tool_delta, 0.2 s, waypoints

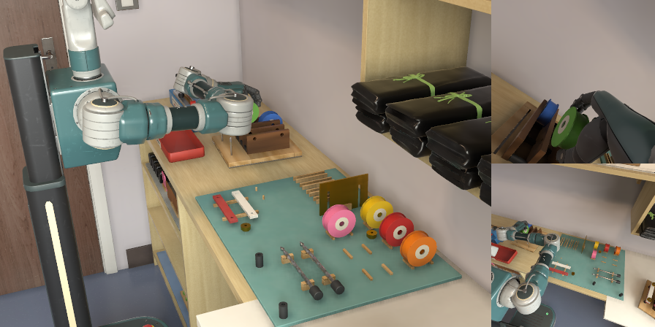R -31 693 1873, 44 89 13, 85 -46 26, 71, tips 15 5 125, 24 90 126, 7 90 125, -10 42 56, -22 42 51. Base. Camera 833, -2 43 90, 100 4 0

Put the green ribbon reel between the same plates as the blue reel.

R535499502498500500485t501513500i499494500m500493500r500500500l500500500 B500500500
